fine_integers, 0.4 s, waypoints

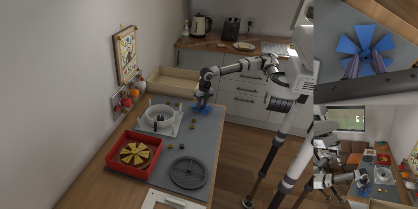R 592 -206 36, 0 -1 -100, -76 -65 0, 31. Base. Camera 487 916 798, 29 -77 -57, -94 -34 0
59179,-20647,3645,28524,-13062,75,3065,0,0,0

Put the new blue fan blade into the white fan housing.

61409,-18372,11075,28688,-12650,107,0,-12,-7,0
